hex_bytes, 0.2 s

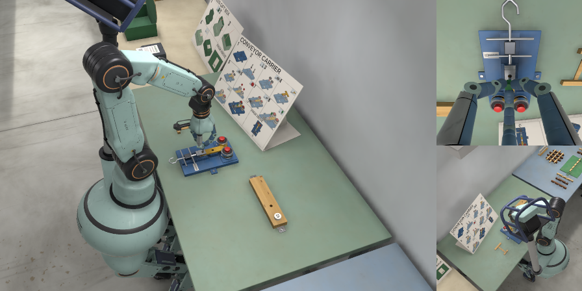R -57 1023 1001, 0 100 -1, 18 1 98, 8, tips 0 -13 144, 10 6 143, -10 6 143. Base. Camera 1105, 0 72 70, 100 0 0

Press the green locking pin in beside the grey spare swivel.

800800800800800800E19800800800800800800800800800800800800
